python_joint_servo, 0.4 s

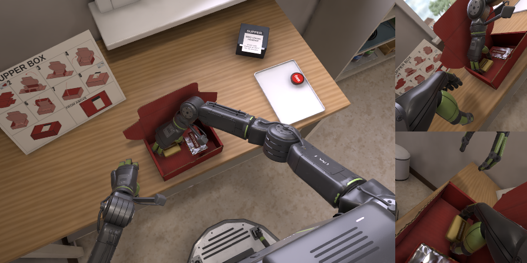R joints 61 -4 -71 36 91 -60 -67, 531 89 807, 0 0 -100, -6 100 0, 61, tips 15 8 125, 24 84 126, 6 84 125, -10 42 56, -22 42 51. L joints 18 58 -29 126 41 -66 30, 433 241 918, 6 -1 -100, -95 31 -6, 73, tips 15 -3 124, 21 -90 125, 4 -91 125, -12 -91 122, -27 -91 109. Torso joints 464. Base. Camera 148 166 1885, 34 -17 -92, -42 -91 1
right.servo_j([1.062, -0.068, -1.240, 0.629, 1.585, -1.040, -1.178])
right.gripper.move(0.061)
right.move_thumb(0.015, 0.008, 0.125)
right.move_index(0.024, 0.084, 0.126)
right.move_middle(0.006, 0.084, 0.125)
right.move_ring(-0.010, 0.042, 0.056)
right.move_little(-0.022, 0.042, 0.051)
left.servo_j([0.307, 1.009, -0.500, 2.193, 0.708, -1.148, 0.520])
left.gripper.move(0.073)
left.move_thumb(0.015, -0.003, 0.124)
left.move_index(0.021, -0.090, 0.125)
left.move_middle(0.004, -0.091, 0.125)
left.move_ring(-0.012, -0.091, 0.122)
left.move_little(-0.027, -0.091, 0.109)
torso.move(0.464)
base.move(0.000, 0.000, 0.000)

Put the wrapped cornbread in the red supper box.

right.servo_j([1.068, -0.078, -1.278, 0.599, 1.630, -1.020, -1.200])
right.gripper.move(0.047)
right.move_thumb(0.015, 0.016, 0.124)
right.move_index(0.024, 0.080, 0.126)
right.move_middle(0.006, 0.080, 0.125)
right.move_ring(-0.010, 0.042, 0.057)
right.move_little(-0.021, 0.041, 0.051)
left.gripper.move(0.072)
left.move_ring(-0.012, -0.092, 0.122)
left.move_little(-0.028, -0.092, 0.108)
